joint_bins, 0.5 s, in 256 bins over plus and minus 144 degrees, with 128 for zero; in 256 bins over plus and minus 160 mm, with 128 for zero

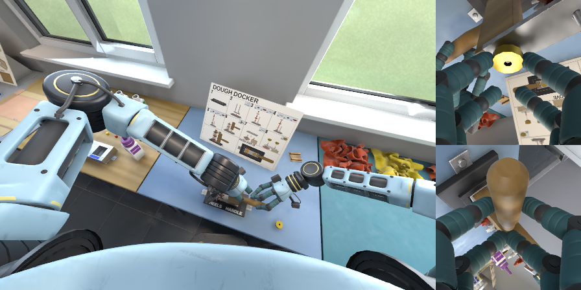R joints 61 64 -109 104 137 -46 -151, 291 -135 100, -29 77 -57, -74 20 64, 20, tips 19 -18 130, 19 18 131, -19 4 131, -19 -8 131. L joints 93 15 -114 125 -123 61 160, 314 -54 186, 22 -28 -93, 78 63 0, 22, tips 18 18 131, 19 -20 131, -19 -14 129, -19 14 130. Torso joints 816. Base. Camera 125 3 704, 56 4 -83, 6 -100 0

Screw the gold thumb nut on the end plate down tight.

128 128 128 128 128 128 128 12 128 128 128 128 128 128 128 128 128 128 128 128 133 130 125 125 143 114 87 15 128 126 127 128 131 127 128 130 127 128 127 128 128 128 128 128
